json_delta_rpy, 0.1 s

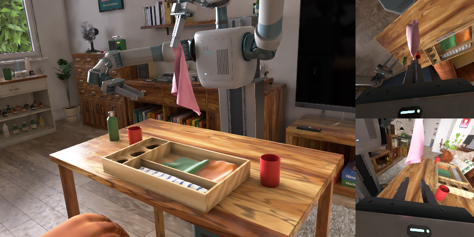R 502 -232 182, -22 92 -34, 97 23 -1, 40. L 459 -24 408, 29 -17 -94, 41 91 -4, 2. Base. Camera 1425 802 460, -73 -63 -28, -64 77 -6

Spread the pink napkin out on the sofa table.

{"right": {"position": {"x": 0.6, "y": 1.4, "z": 0.5}, "rotation": {"roll": 0.2, "pitch": 0.0, "yaw": 0.5}}, "left": {"position": {"x": -0.7, "y": 0.8, "z": 0.4}, "rotation": {"roll": -0.2, "pitch": -0.6, "yaw": -3.2}, "grip": 0.00}}
